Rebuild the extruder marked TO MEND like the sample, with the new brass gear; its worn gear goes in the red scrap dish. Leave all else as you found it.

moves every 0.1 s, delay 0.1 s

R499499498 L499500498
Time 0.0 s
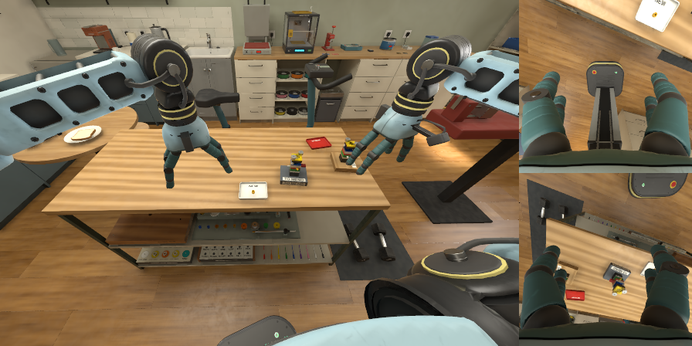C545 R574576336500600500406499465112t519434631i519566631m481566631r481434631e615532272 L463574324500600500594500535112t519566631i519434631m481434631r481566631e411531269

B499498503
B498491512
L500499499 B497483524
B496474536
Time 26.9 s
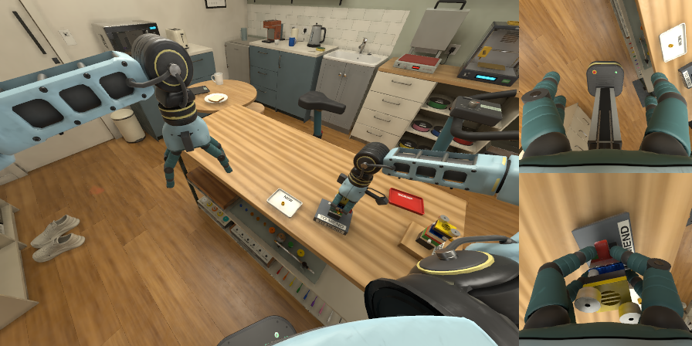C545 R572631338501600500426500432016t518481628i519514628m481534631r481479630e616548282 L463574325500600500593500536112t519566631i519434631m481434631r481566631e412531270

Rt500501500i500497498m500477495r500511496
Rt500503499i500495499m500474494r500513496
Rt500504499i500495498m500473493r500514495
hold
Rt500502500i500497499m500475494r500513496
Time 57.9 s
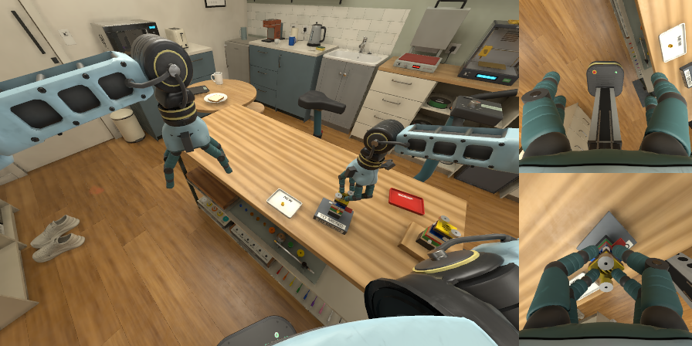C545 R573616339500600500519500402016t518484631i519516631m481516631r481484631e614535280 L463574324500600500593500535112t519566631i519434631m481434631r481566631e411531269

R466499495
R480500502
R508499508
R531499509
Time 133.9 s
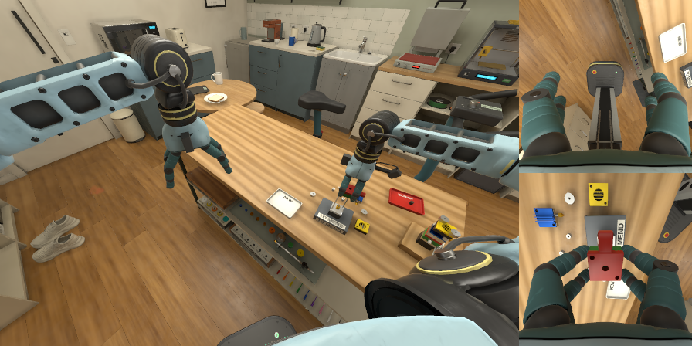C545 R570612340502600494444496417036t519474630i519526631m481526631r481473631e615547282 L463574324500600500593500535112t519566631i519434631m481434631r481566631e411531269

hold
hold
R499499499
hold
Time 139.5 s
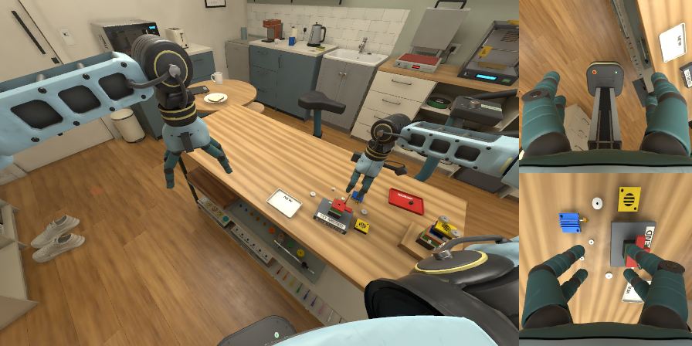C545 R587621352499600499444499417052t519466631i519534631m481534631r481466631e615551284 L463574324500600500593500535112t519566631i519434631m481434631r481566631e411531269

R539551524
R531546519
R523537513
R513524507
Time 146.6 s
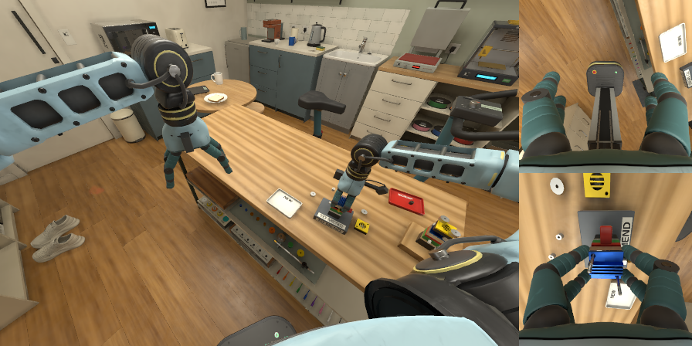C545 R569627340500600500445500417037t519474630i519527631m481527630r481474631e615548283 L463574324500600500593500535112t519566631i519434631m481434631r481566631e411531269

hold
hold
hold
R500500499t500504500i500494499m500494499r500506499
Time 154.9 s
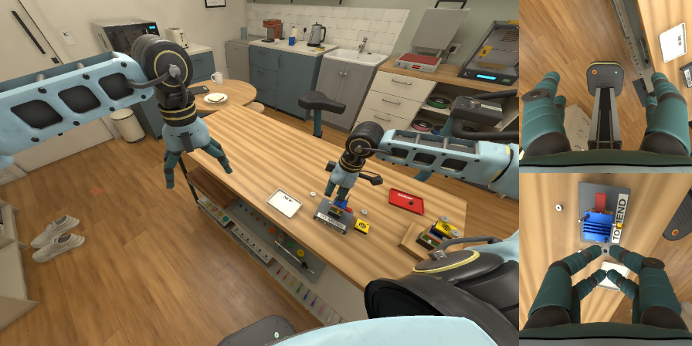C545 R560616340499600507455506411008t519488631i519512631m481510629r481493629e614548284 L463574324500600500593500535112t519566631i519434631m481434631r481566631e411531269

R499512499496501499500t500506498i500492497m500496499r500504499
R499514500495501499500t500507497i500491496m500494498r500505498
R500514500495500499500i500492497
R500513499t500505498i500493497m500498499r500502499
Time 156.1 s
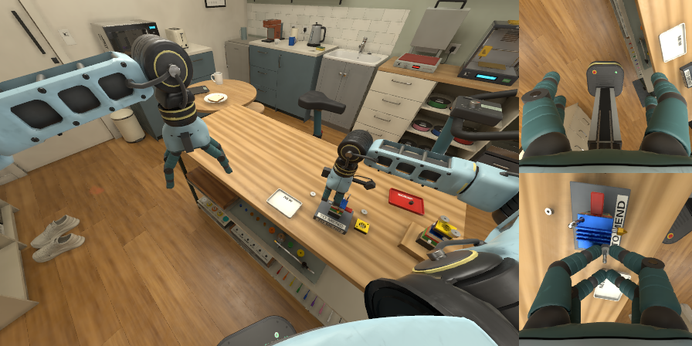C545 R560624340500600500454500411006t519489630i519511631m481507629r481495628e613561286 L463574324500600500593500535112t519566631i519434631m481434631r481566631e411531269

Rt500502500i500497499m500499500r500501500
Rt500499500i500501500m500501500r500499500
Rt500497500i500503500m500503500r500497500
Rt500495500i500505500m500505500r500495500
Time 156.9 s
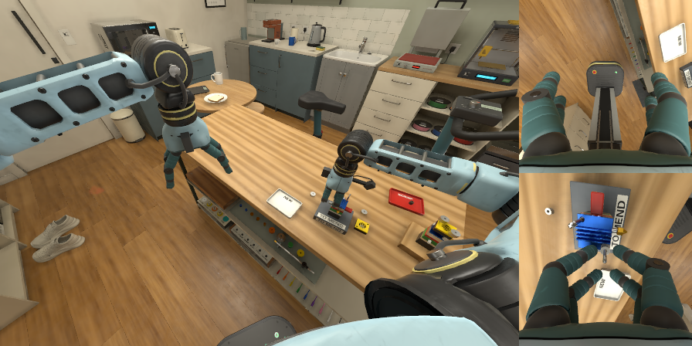C545 R559624340500600500454500411021t519481631i519518631m481515630r481485630e613561286 L463574324500600500593500535112t519566631i519434631m481434631r481566631e411531269

hold
R500498498r500498500
R500488498m500501500
R501477499r500499500
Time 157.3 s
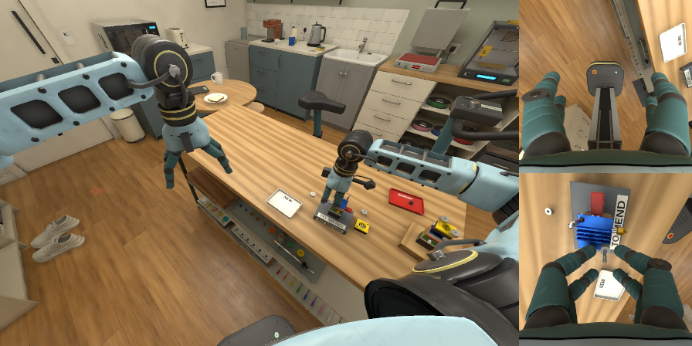C545 R559623340500600500454500411022t519481631i519519631m481519631r481481631e613560286 L463574324500600500593500535112t519566631i519434631m481434631r481566631e411531269

R506466502
R513462505
R527472513
R539488519
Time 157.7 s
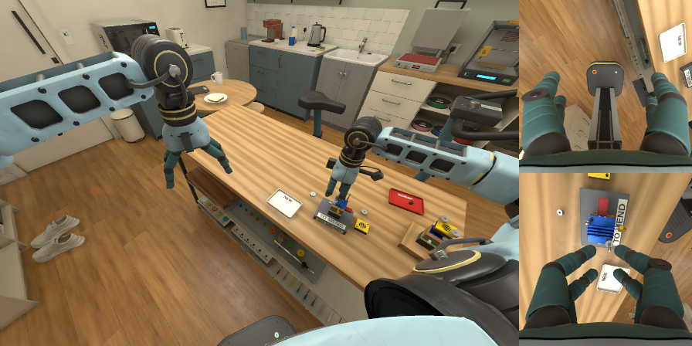C545 R563613342500600500454500411022t519481631i519519631m481519631r481481631e614553285 L463574324500600500593500535112t519566631i519434631m481434631r481566631e411531269

R547509524
R551526526
R549540525
R545550522
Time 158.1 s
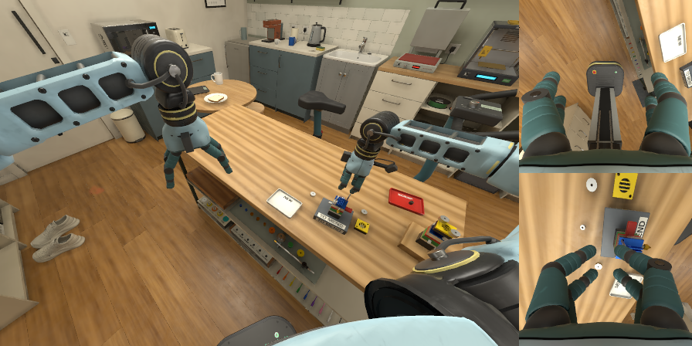C545 R578618351499600500454500411022t519481631i519519631m481519631r481481631e614550284 L463574324500600500593500536112t519566631i519434631m481434631r481566631e411531269

R536557517
R528560512
R517555507
R509544502
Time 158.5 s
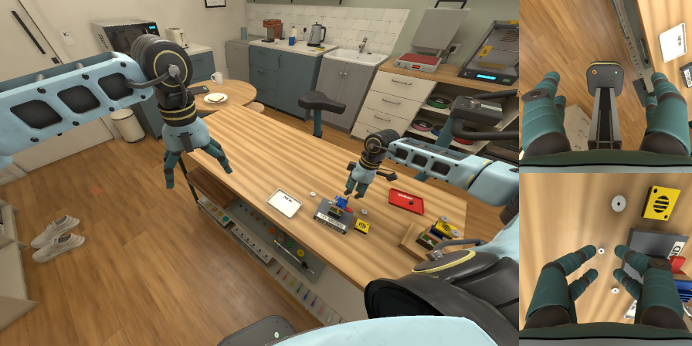C545 R588636356499600500454499411022t519481631i519519631m481519631r481481631e613562286 L463574324500600500593500535112t519566631i519434631m481434631r481566631e411531269

R503528500
hold
hold
R499502498
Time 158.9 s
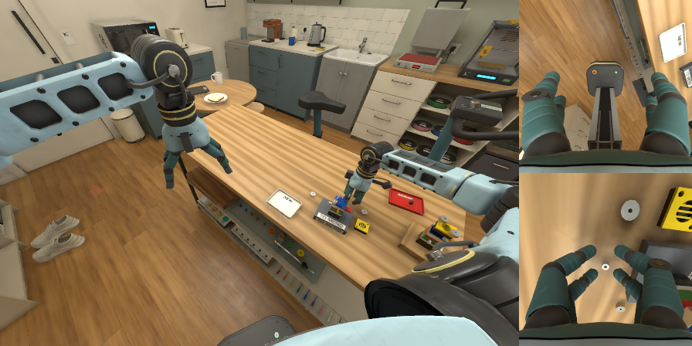C545 R590643357500600500454500411022t519481631i519519631m481519631r481481631e612566286 L463574324500600500593500535112t519566631i519434631m481434631r481566631e411531269

hold
hold
R499505499500499500500
R499509499
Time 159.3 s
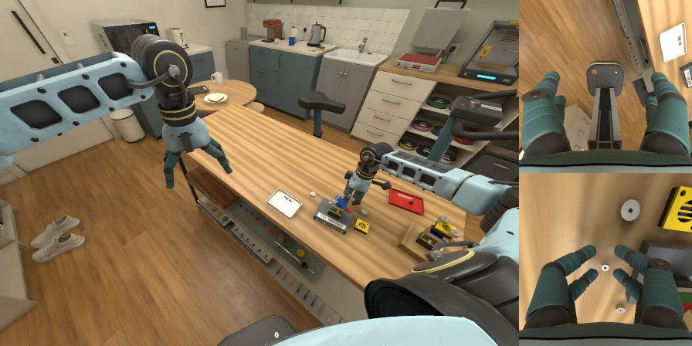C545 R589644357500600500455500411022t519481631i519519631m481519631r481481631e612567286 L463574324500600500593500535112t519566631i519434631m481434631r481566631e411531269

R499512499
R499511499
R499507499
R500503499
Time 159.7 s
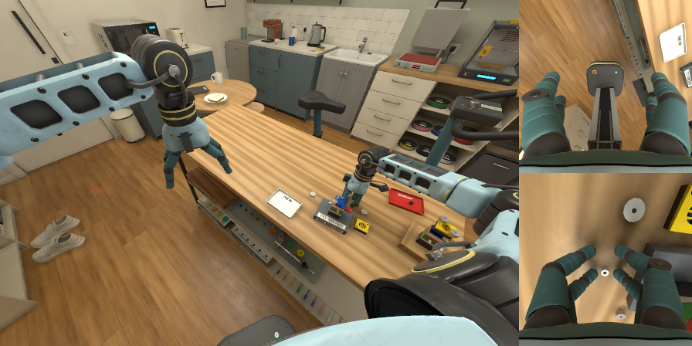C545 R589648357500600500455500411022t519481631i519519631m481519631r481481631e611570287 L463574324500600500593500535112t519566631i519434631m481434631r481566631e411531269

hold
Rt500505500i500495500m500495500r500504500
hold
Rt500505500i500495500m500495500r500504500
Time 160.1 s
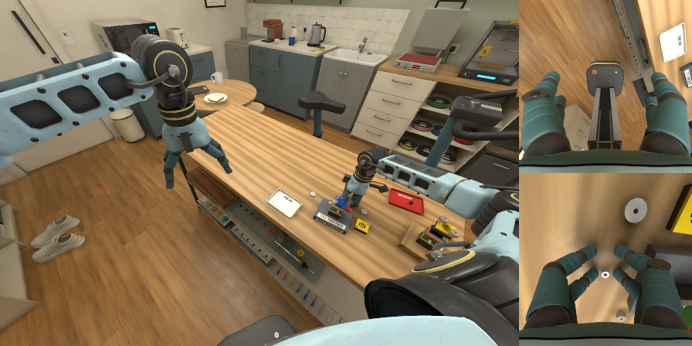C545 R589648357500600500455500411015t519484631i519516631m481516631r481484631e611570287 L463574324500600500593500535112t519566631i519434631m481434631r481566631e411531269

Rt500504500i500496500m500496500r500504500
Rt500502499i500497499m500497499r500503499
Rt500505498i500492497m500492497r500508497
R499497499t500501499i500498499m500498499r500502499
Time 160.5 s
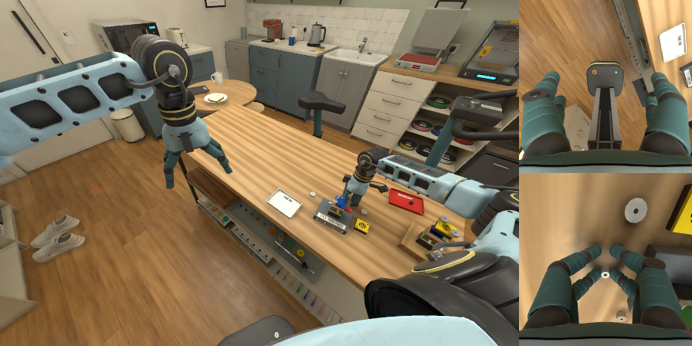C545 R589648357500600500455500411006t519489630i519511630m481512630r481487630e611570287 L463574324500600500593500535112t519566631i519434631m481434631r481566631e411531269

R499490498t500504499i500495498m500494498r500506498
R499480498t500505498i500492497m500489496r500510496
R498466496t500506498i500491496m500488495r500512496
R497453493i500493497
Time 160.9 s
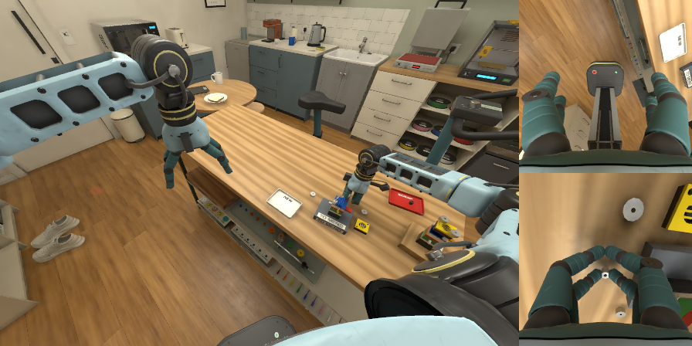C545 R589643357500600501455500411000t519493629i519506628m481511630r481488630e612566286 L463574324500600500593500535112t519566631i519434631m481434631r481566631e411531269

R494445488501500500500t500501500i500498499m500493497r500507497
R491441482t500496502i500506503m500501501r500500501
R486442475502500501500t500496502e502429486
R482446468502500501500r500501501e499431479
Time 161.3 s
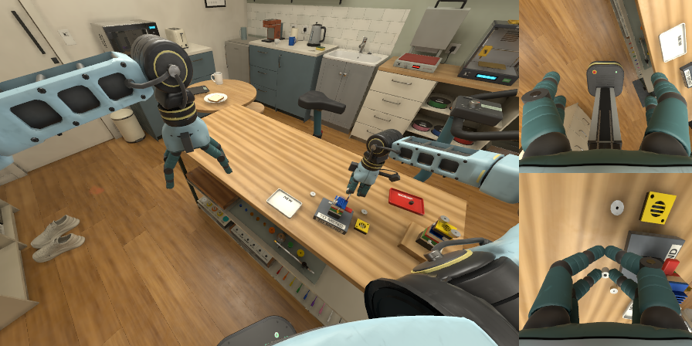C545 R587626353500600502455502411003t519490630i519509630m481512631r481487631e614547284 L463574324500600500593500535112t519566631i519434631m481434631r481566631e411531269

R480455463503500501500
R480465460503500501500m500499500r500502500
R483479465502500502500
R487489473m500498500r500502499
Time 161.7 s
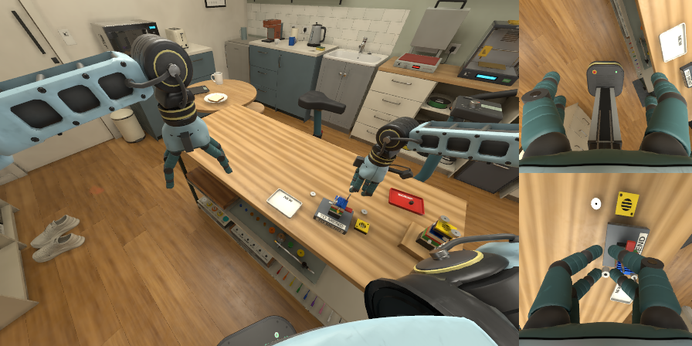C545 R581613342500600507455506411006t519489631i519511631m481513632r481487632e613529275 L463574324500600500593500536112t519566631i519434631m481434631r481566631e411531269

R492496484r500502499
Rr500503499
Rm500497499
R499499498500500500500
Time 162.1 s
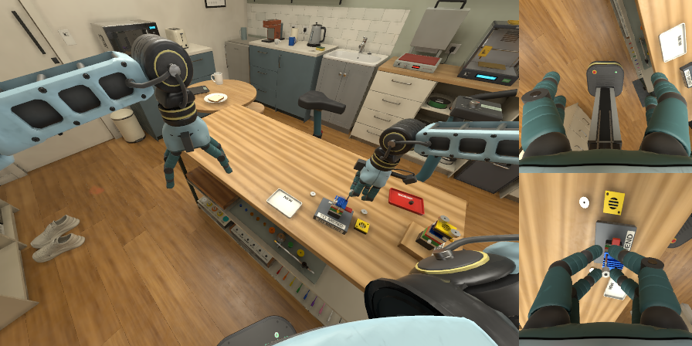C545 R579613338498600506455505411006t519489631i519511631m481513632r481488632e613526273 L463574324500600500593500535112t519566631i519434631m481434631r481566631e411531269

hold
R500499498
Rm500497498
R500499499m500496498
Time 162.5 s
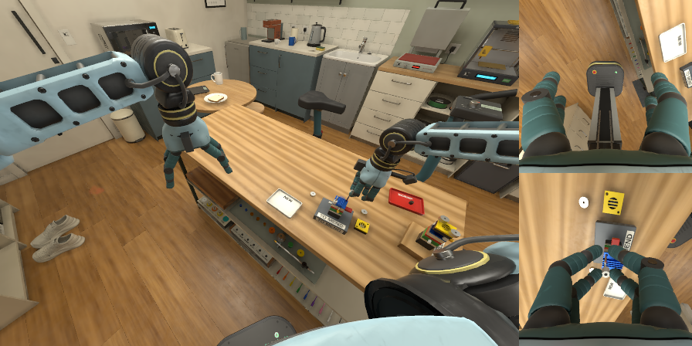C545 R579613338499600507455505411006t519489631i519511631m481512632r481488632e613526273 L463574324500600500593500535112t519566631i519434631m481434631r481566631e411531269

R500499500500501500500r500503498
R500500500
R500501500
R500503499
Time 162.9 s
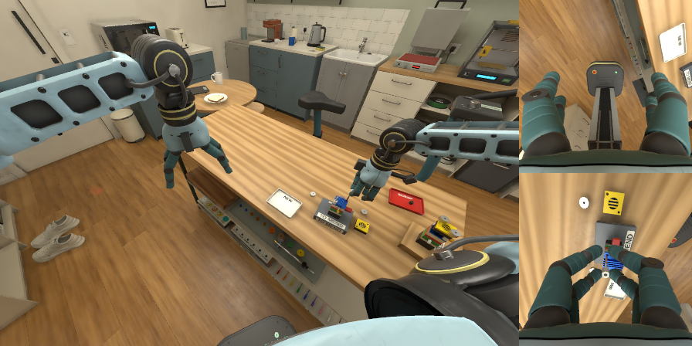C545 R579613338499600506454505411006t519489631i519511631m481512631r481488631e613526273 L463574324500600500593500535112t519566631i519434631m481434631r481566631e411531269

R500505499
R499506499m500496499
R499506499r500504499
R499505498
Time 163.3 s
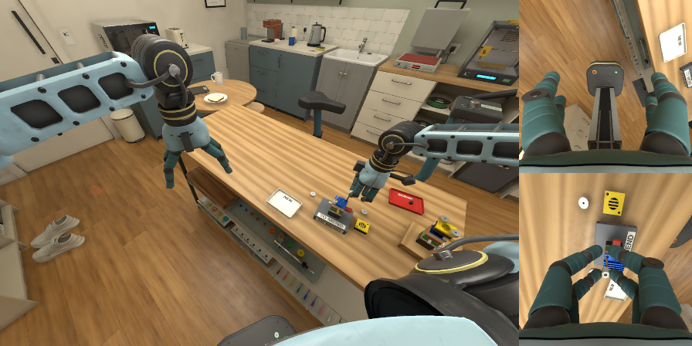C545 R579615338499600506454505411006t519489631i519511631m481512631r481488631e613527274 L463574324500600500593500535112t519566631i519434631m481434631r481566631e411531269

R500505498
R500506497
R500507498
R499510499499500499500
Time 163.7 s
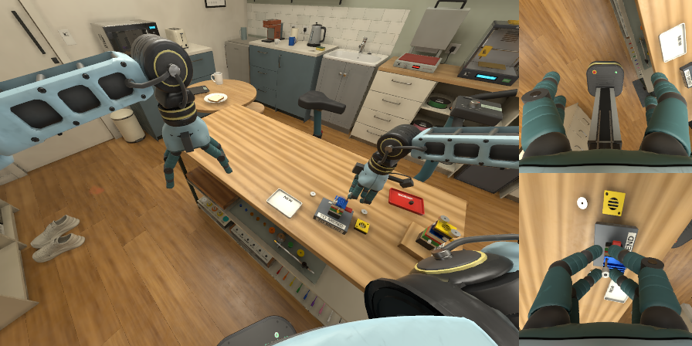C545 R579617338499600506454505411006t519489631i519511631m481512631r481488631e613528274 L463574324500600500593500535112t519566631i519434631m481434631r481566631e411531269

R499512500497500499500
R499513500495500499500r500505499
R500513500495500499500m500496498
R499511500
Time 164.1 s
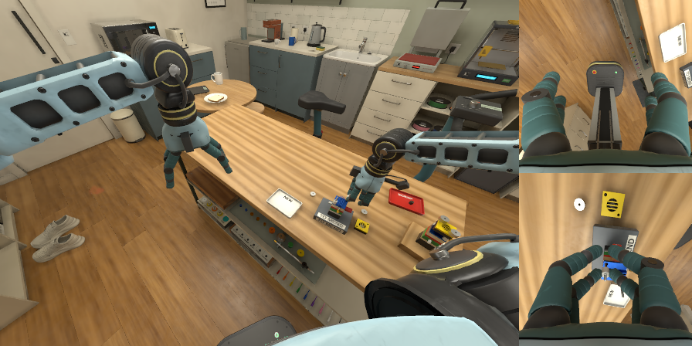C545 R579621338500600502454502411006t519489631i519511631m481512631r481488631e613532278 L463574324500600500593500536112t519566631i519434631m481434631r481566631e411531269

R499509500m500495498
R499505499
hold
Rr500505498
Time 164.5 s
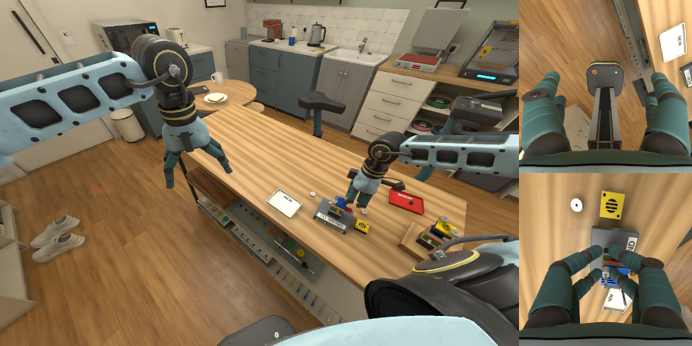C545 R579623339500600501454500411006t519489631i519511631m481512631r481488632e614534279 L463574324500600500593500535112t519566631i519434631m481434631r481566631e411531269

hold
hold
Rt500492500i500508500m500503499r500496498
Rm500505499r500495498
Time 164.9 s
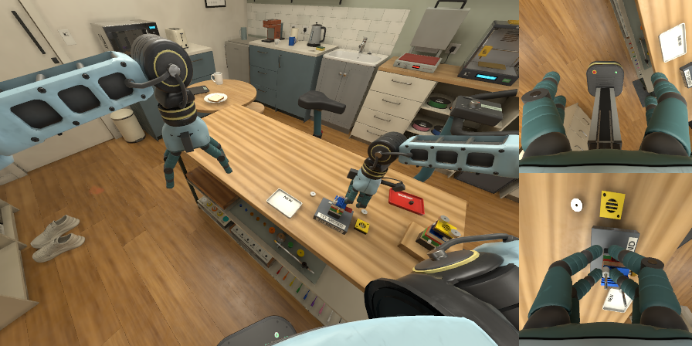C545 R579624339500600501454500411009t519487631i519513631m481513631r481488631e614534279 L463574324500600500593500535112t519566631i519434631m481434631r481566631e411531269

Rm500506499r500494499
Rm500505500
Rm500503501r500497501
hold
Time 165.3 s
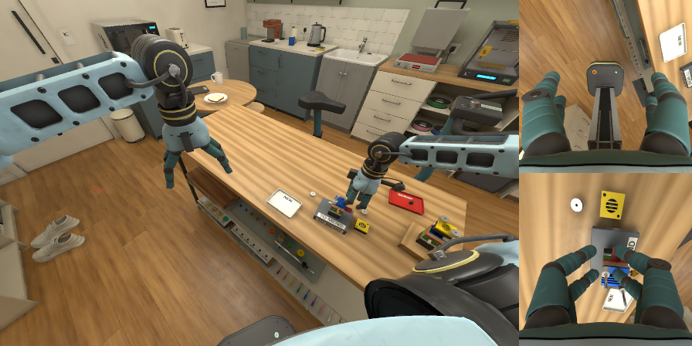C545 R579624339500600501454500411022t519481631i519519631m481519631r481481631e614534279 L463574324500600500593500535112t519566631i519434631m481434631r481566631e411531269

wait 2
R500495499
R500487499
R502484496500501500500t500488500i500512500m500512500r500488500
R507489493499502500500t500485500i500515500m500515500r500485500
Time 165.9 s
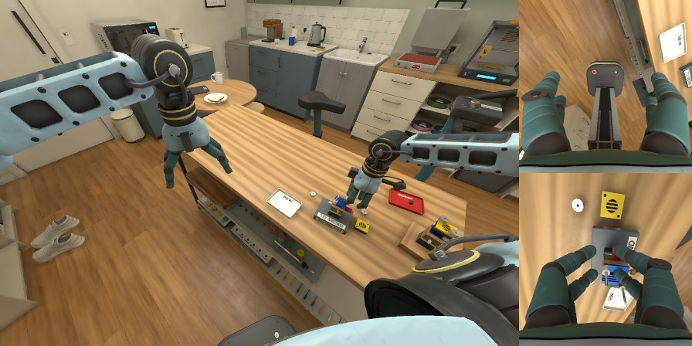C545 R579621339500600501454501411027t519478631i519521631m481521631r481479631e613533278 L463574324500600500593500535112t519566631i519434631m481434631r481566631e411531269

R515503487499504500500r500487500
R523521480499507500500
R528537477500508500500
R529550476500509500500
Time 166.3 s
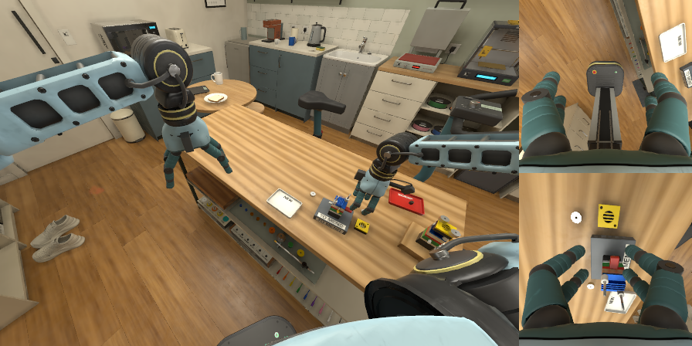C545 R585626334500600500449500414051t519466631i519533631m481533631r481467631e613529276 L463574324500600500593500535112t519566631i519434631m481434631r481566631e411531269

R524551480500507499500
R516546485500505499500
R509533491
R504519495
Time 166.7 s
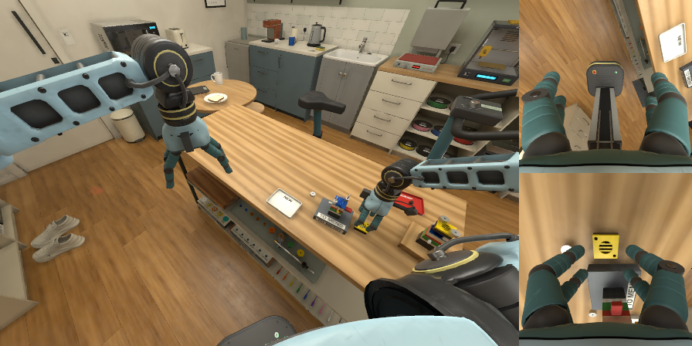C545 R592641329500600500443500418051t519466631i519534631m481534631r481466631e614533278 L463574324500600500593500535112t519566631i519434631m481434631r481566631e411531269

hold
hold
R500500498
hold
hold
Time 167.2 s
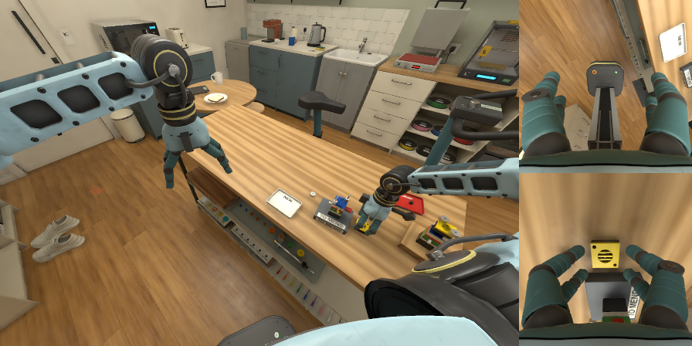C545 R592643329500600500443500418051t519466631i519534631m481534631r481466631e614534278 L463574324500600500593500535112t519566631i519434631m481434631r481566631e411531269

R500506499500501501500
R501513498
R501516498
R500515498
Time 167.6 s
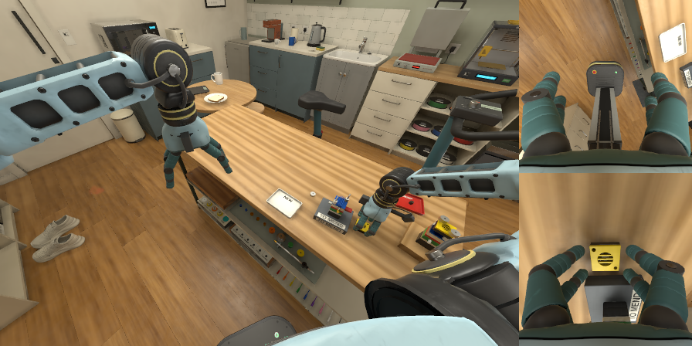C545 R593646329500600499442499418051t519466631i519534631m481534631r481466631e614537279 L463574324500600500593500535112t519566631i519434631m481434631r481566631e411531269

R499509499500500500500
hold
R499501499
Rt500505500i500495500m500495500r500505500
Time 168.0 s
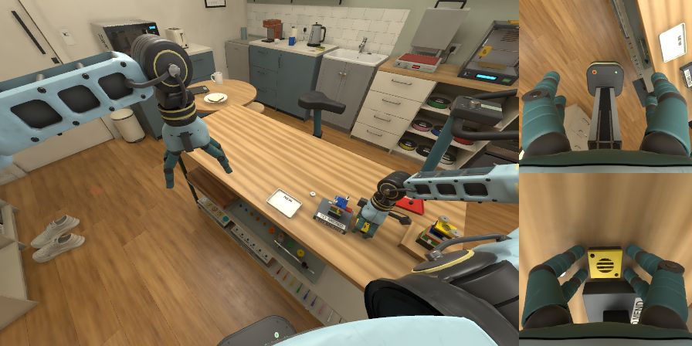C545 R592648329500600499442499418051t519466631i519534631m481534631r481466631e615539280 L463574324500600500593500535112t519566631i519434631m481434631r481566631e411531269

hold
Ri500495500m500495500
Rt500505500i500495500m500495500r500505500
Rt500502500i500497500r500503500
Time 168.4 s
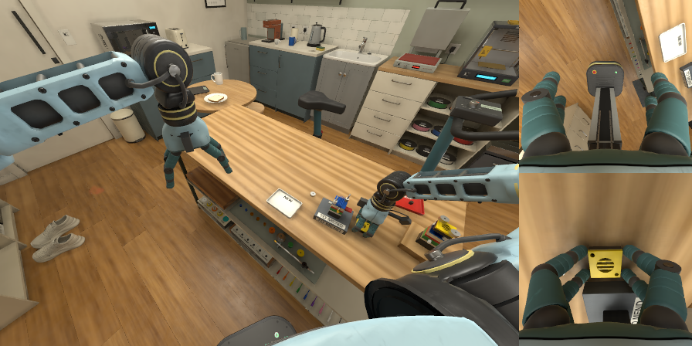C545 R593648329500600500442499418041t519471631i519528631m481529631r481471631e615539280 L463574324500600500593500536112t519566631i519434631m481434631r481566631e411531269

Rt500505499i500492498m500491498r500508498
R500499498t500506499i500491498m500491498r500509498
R500490498t500506499
R499478499
R497460500
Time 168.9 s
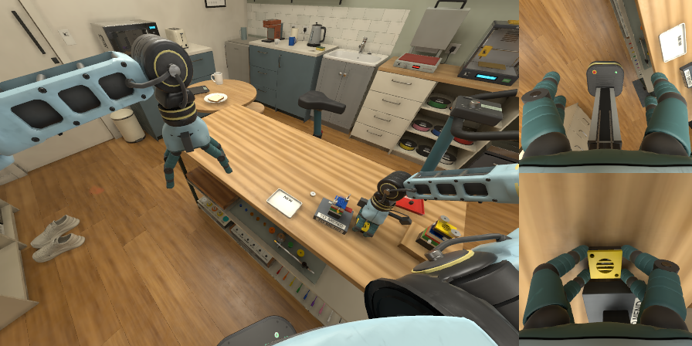C545 R592647328500600499442499418038t519473631i519526631m481527631r481473630e614537279 L463574324500600500593500535112t519566631i519434631m481434631r481566631e411531269

R495446501
R490437503
R485434505501500501500
R477436509502499501500
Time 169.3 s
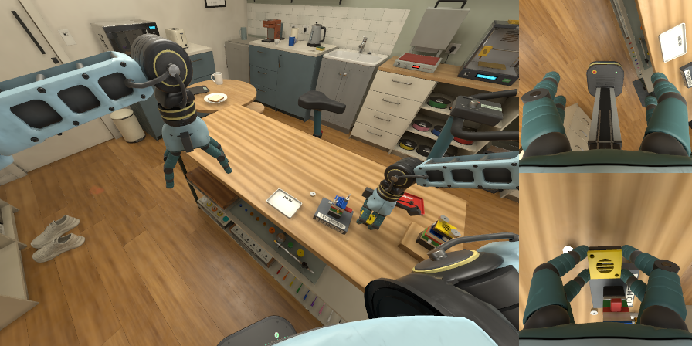C545 R591631330500600500442500418038t519473631i519526631m481527631r481473630e612526274 L463574324500600500593500535112t519566631i519434631m481434631r481566631e411531269

R468441513502499501500
R458455518503499501500
R452470521503499501500
R457486519503499501500
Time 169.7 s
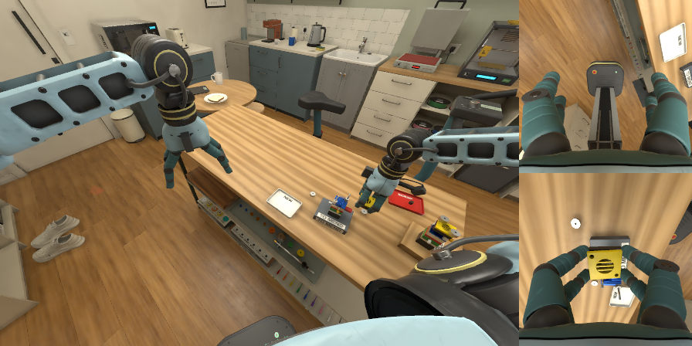C545 R580614334499600503443502418038t519473631i519526631m481527631r481473630e611523273 L463574324500600500593500536112t519566631i519434631m481434631r481566631e411531269

R466498515503500501500
R479502509e504519513
Re503512507
R495500500
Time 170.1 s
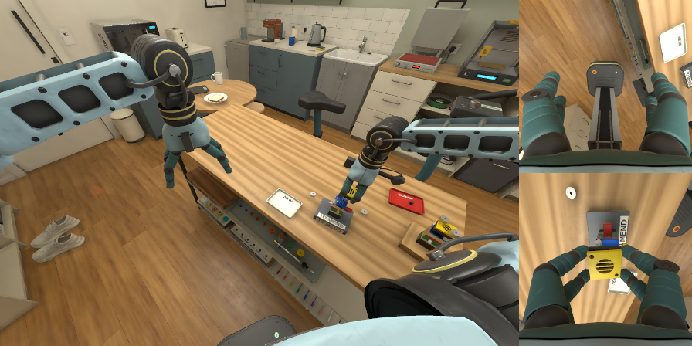C545 R570612339499600505443503418038t519473631i519527631m481527631r481473630e612528278 L463574324500600500593500535112t519566631i519434631m481434631r481566631e411531269

hold
hold
hold
R499501499
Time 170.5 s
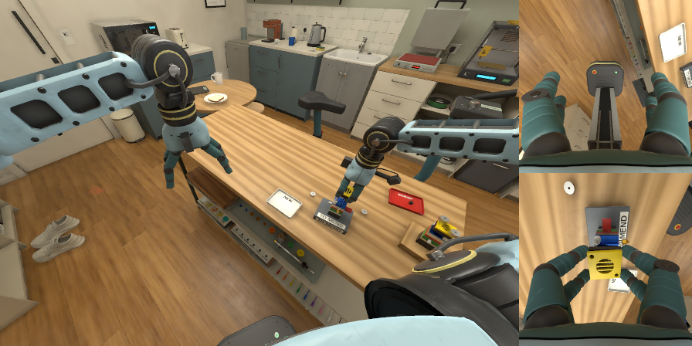C545 R569613339498600505443503418038t519473631i519527631m481527631r481473630e612529279 L463574324500600500593500536112t519566631i519434631m481434631r481566631e411531269

R499503498
R499504498501499500500
R499505498
R499506498
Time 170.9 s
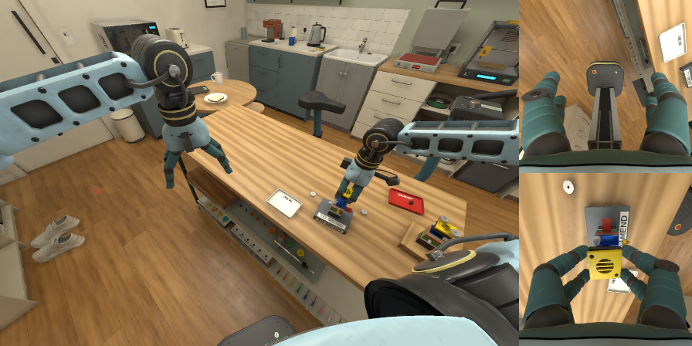C545 R569614339498600506444504417038t519473631i519527631m481527631r481473630e612529279 L463574324500600500593500535112t519566631i519434631m481434631r481566631e411531269

R499506498500500500500
R500506498
R500506498
R500508498
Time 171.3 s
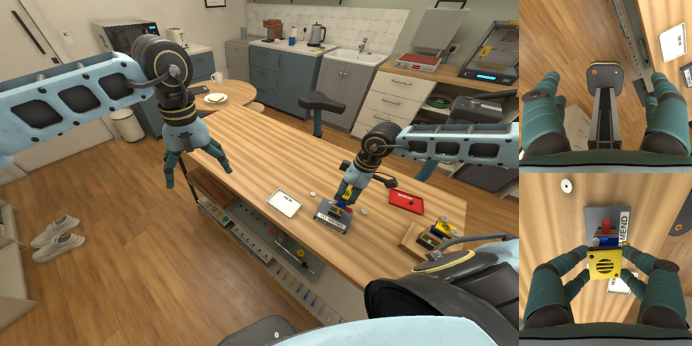C545 R569616339498600506444504417038t519473631i519527631m481527631r481473630e612530279 L463574324500600500593500535112t519566631i519434631m481434631r481566631e411531269

R499509498
R499507498
hold
R500501498
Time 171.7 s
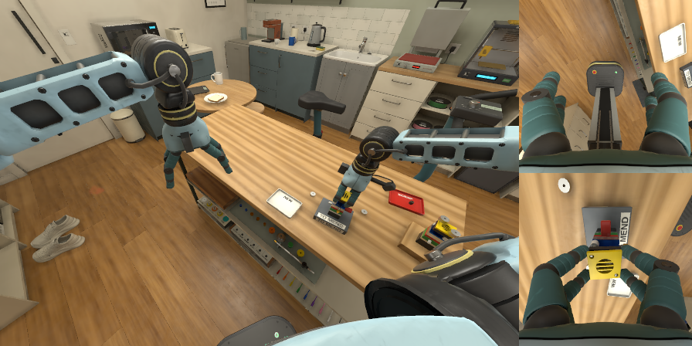C545 R569619339498600506444504417038t519473631i519526631m481527631r481473630e612532280 L463574324500600500593500535112t519566631i519434631m481434631r481566631e411531269

hold
hold
R499502498
R499505498499500500500
R499506500496500499500
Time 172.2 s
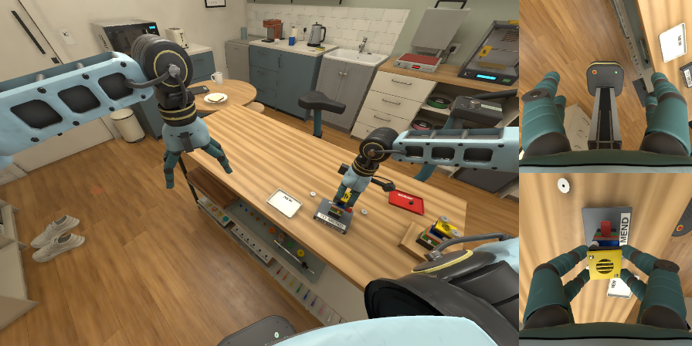C545 R569620339498600506444504417038t519472631i519526631m481527631r481473631e612532281 L463574324500600500593500536112t519566631i519434631m481434631r481566631e411531269

R499505501493500498500
hold
R500501500496500499500
hold
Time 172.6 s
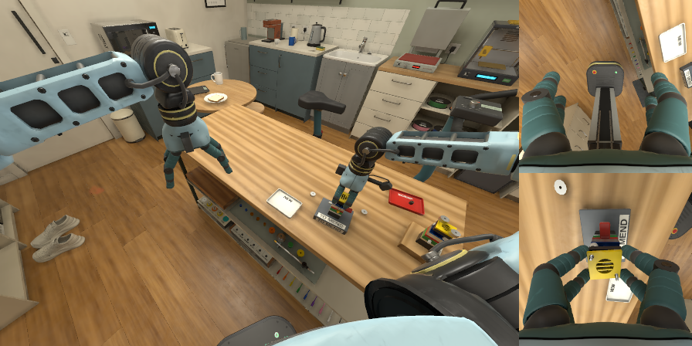C545 R569621339500600499444499417038t519473631i519526631m481527631r481473630e613538283 L463574324500600500593500535112t519566631i519434631m481434631r481566631e411531269

hold
hold
hold
Rt500503499i500496499m500497499r500504499
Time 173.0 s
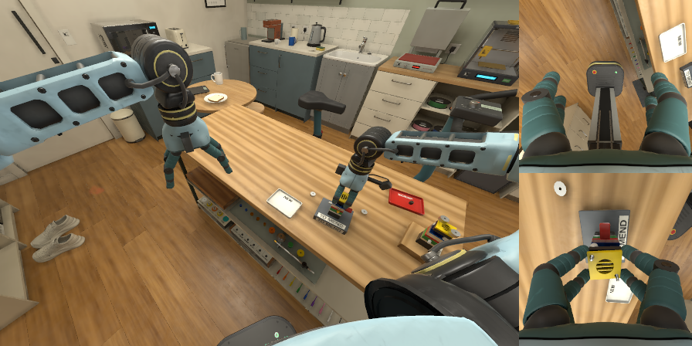C545 R569621340500600499444499417038t519473631i519526631m481527631r481473630e613538284 L463574324500600500593500535112t519566631i519434631m481434631r481566631e411531269

Rt500499500i500499500m500499500r500499500
Rt500498500i500502500m500502500r500498500
Rt500496500i500504500m500504500r500496500
Rt500495500i500507500m500506500r500495500
